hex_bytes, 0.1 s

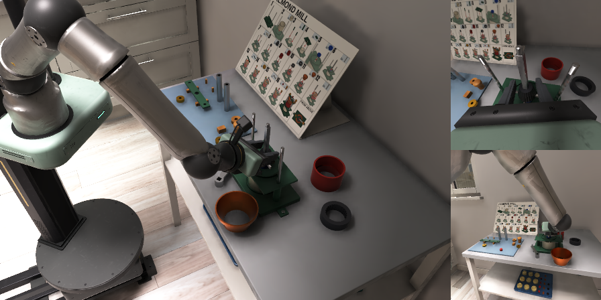R 92 672 670, 65 47 59, 67 1 -75, 41. Camera 806, -1 71 71, 100 1 0

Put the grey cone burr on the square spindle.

800800800800800800946
